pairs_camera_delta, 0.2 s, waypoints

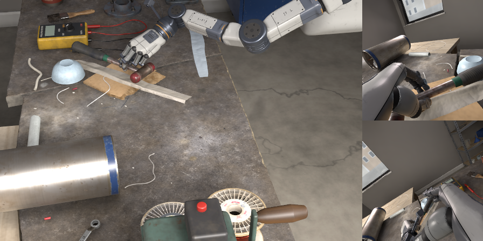R -6 -482 1801, -31 79 -53, -95 -21 24, 96, tips 15 -12 123, 21 106 124, 4 106 125, -13 107 122, -28 104 102. L -168 -172 1783, -51 72 48, 50 -21 84, 12, tips 16 -33 124, 24 -60 125, 7 -59 126, -10 -43 56, -22 -42 51. Camera 1000, 0 -80 -60

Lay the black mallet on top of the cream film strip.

R: position x=+1 y=+0 z=+0 rotation rx=+0.0 ry=-0.1 rz=+0.0 | L: position x=-7 y=+2 z=+7 rotation rx=+0.0 ry=-0.1 rz=+0.2 grip=-12 thumb thumb_x=+3 thumb_y=-25 thumb_z=-9 index index_x=-2 index_y=+11 index_z=-4 middle middle_x=-1 middle_y=+12 middle_z=-6 ring ring_x=+0 ring_y=+0 ring_z=+0 little little_x=+0 little_y=+0 little_z=+0
